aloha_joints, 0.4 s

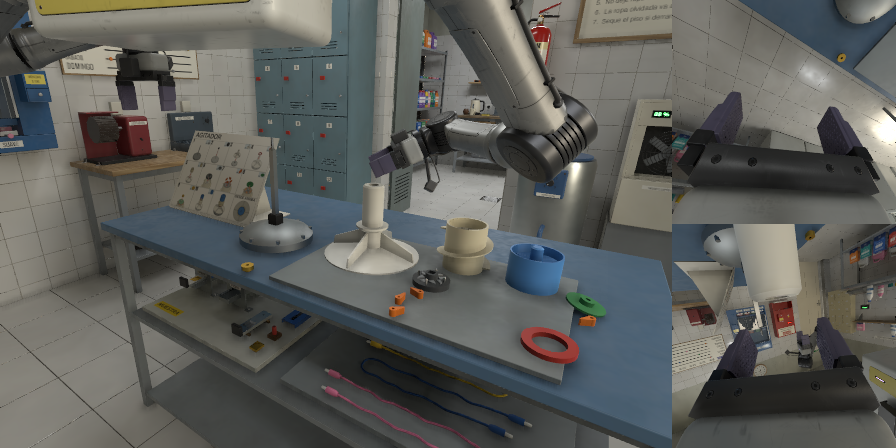R joints 25 36 -38 91 105 -75 98, 449 -145 242, -21 87 -45, -97 -23 0, 74. L joints 1 64 -4 144 72 -109 52, 289 344 375, 0 0 -100, 0 -100 0, 94. Torso joints 508. Base. Camera -438 -314 404, 90 27 -33, 29 -96 1
[0.015, 1.121, -0.069, 2.510, 1.256, -1.899, 0.906, 1.00, 0.430, 0.635, -0.666, 1.583, 1.833, -1.312, 1.707, 0.79, 0.508, 0.000, 0.000, 0.000]

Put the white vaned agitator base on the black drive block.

[0.016, 1.121, -0.070, 2.510, 1.256, -1.900, 0.906, 1.00, 0.417, 0.615, -0.674, 1.533, 1.822, -1.308, 1.659, 0.79, 0.508, 0.000, 0.000, 0.000]
